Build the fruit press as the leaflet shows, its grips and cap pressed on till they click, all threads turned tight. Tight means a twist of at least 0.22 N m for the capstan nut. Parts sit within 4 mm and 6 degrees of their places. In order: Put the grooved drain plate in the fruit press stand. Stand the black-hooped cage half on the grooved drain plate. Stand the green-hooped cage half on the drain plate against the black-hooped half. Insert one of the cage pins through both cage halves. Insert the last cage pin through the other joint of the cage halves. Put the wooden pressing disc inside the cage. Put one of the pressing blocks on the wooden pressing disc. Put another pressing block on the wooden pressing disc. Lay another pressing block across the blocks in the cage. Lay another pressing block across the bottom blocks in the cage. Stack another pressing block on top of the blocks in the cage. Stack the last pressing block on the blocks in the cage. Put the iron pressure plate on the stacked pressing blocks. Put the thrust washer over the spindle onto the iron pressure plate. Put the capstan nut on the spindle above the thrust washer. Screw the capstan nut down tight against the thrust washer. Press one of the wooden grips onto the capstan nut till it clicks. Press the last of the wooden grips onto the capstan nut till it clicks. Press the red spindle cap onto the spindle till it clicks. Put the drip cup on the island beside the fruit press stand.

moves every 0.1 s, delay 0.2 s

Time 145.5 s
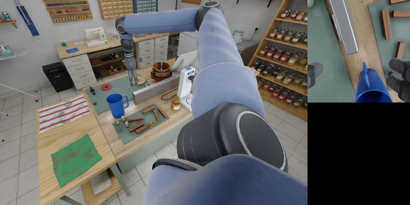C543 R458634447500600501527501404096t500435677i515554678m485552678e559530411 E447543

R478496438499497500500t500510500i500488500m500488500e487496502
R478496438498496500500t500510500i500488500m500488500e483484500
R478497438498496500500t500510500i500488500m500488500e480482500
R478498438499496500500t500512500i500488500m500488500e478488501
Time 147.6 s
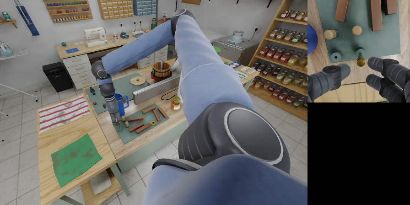C543 R437668389500600500538500408026t500475676i515523678m485523678e532537416 E447543

R500499499
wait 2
R501509498
R502518498
R502521498
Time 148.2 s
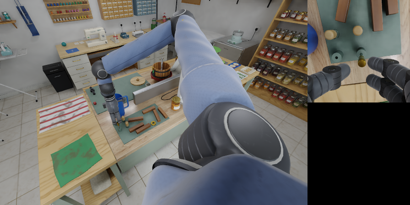C543 R437668389499600500538500408026t500475676i515523678m485523678e531538416 E447543

R500516498500499500500
R500509498
hold
hold
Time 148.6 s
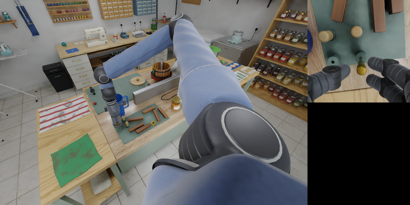C543 R438676389500600499539499408026t500475676i515523678m485523678e529542416 E447543

hold
hold
hold
Rt500504500i500495500m500495500
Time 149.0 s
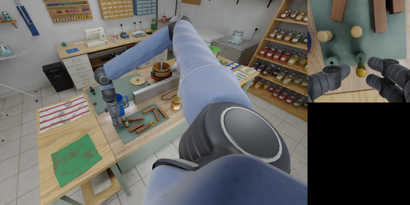C543 R438677389500600500539500408026t500475676i515523678m485523678e530542416 E447543

hold
Rt500504500i500495500
Rt500504500i500495500m500495500
Rt500504500i500495500m500495500
Rt500504500i500495500m500495500
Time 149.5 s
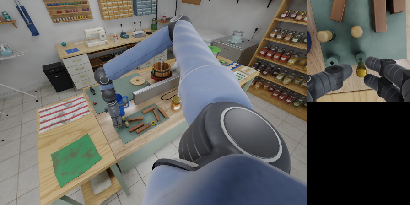C543 R438677389500600500539500408017t500479676i515518678m485519678e530542416 E447543

Rt500504500i500495500m500495500
Rt500504500i500495500m500495500
Rt500504500i500495500m500495500
Rt500499500i500499500m500499500
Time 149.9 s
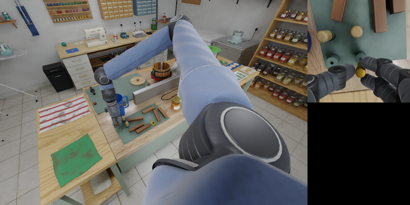C543 R438677389500600500539500408006t500484676i515513678m485513678e530542416 E447543

Rt500503499i500498499m500498499
Rt500504498i500497498m500497498
hold
Rt500505498i500496498m500496498
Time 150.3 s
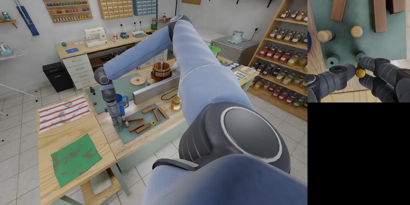C543 R438677389500600500539500408003t500485676i515511678m485511678e530542416 E447543

Rm500497499
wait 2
R500488499
R500479499
R500474498e506489499
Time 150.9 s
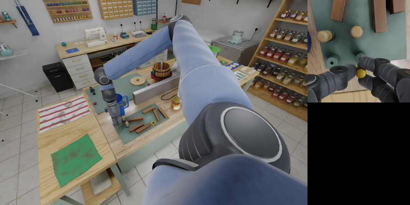C543 R438674389500600500539500408002t500486676i515511678m485510678e530541416 E447543

R501474497e504486498
R500470498e506486498
R500466499
R500456499
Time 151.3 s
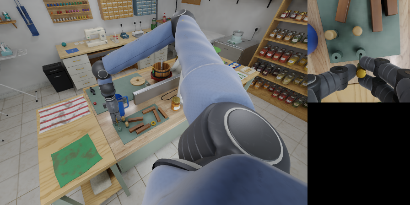C543 R438665389500600500539500408002t500486676i515511678m485510678e533535416 E447543

R501450499
R500446498e509477495
R500445498e507474494
R499446498
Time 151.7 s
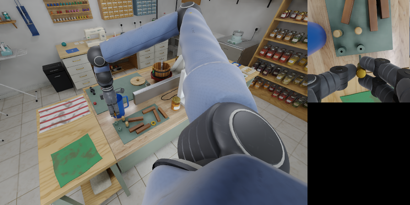C543 R438645389499600500539500408002t500486676i515511678m485510678e538527414 E447543

R499447499
R500447499501500499500
R501451499e505479494
R500461498500500499500e503474492
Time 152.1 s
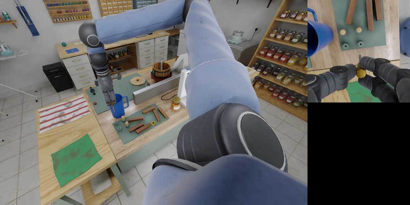C543 R438622389499600500539501408002t500486676i515511678m485510678e541518412 E447543

R500471498e502475492
R500485498e501486495
hold
hold
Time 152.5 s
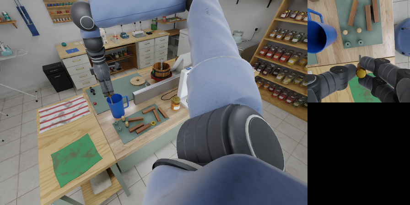C543 R438610389500600500539500408002t500486676i515511678m485510678e542508409 E447543

hold
hold
B500498500
B501495499
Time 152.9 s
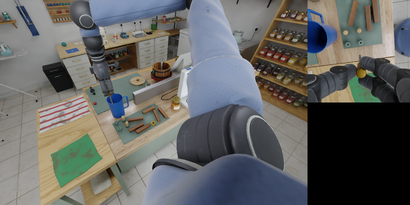C543 R438610389500600500539500408002t500486676i515511678m485510678e542508408 E447543

B502491497
B503488495
B503484494
B504480493
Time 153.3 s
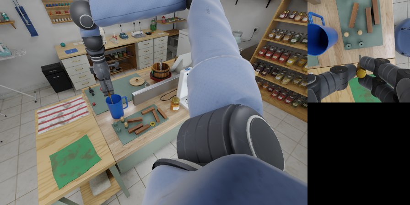C543 R438610390500600500539500408002t500486676i515511678m485510678e543508409 E447543

B505476492
B505473491
B505470490
B506467488
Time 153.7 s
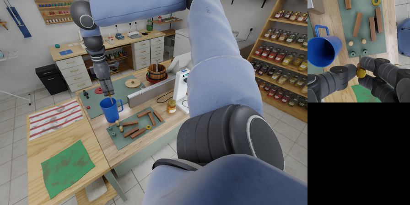C543 R438610389500600500539500408002t500486676i515511678m485510678e543508409 E447543

B507464487
B507463487
B508460486
B508458485
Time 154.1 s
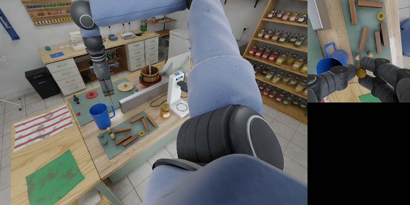C543 R438610389500600500539500408002t500486676i515511678m485510678e542508409 E447543

B508455484
B508454484
B509453483
B509452483
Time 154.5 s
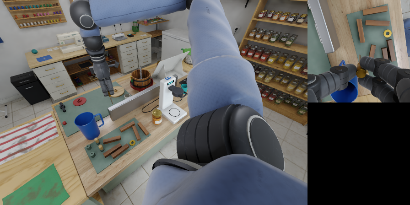C543 R438610389500600500539500408002t500486676i515511678m485510678e543508409 E447543

B509450483
B509450483
B509451483
B509452483
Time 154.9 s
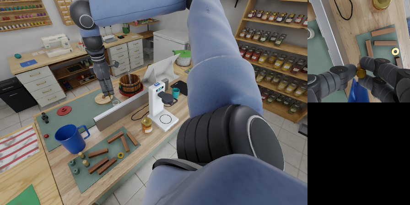C543 R438610389500600500539500408002t500486676i515511678m485510678e542508409 E447543

B509451482
B509452483
B509454484
R500498498 B509455484
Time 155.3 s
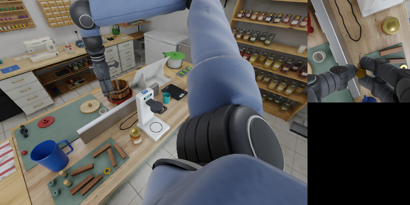C543 R438610389500600500539500408002t500486676i515511678m485510678e542508408 E447543

B508455484
B508457485
B507461486
B507463487
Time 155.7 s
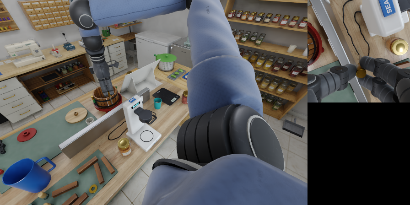C543 R438610389500600500539500408002t500486676i515511678m485510678e542508408 E447543

B507466488
B506469489
B505471490
B505474492
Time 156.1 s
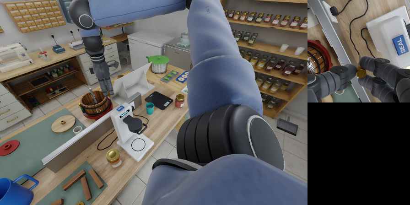C543 R438610389500600500539500408002t500486676i515511678m485510678e540508407 E447543

B505478492
B504482493
B503485495
B502488496
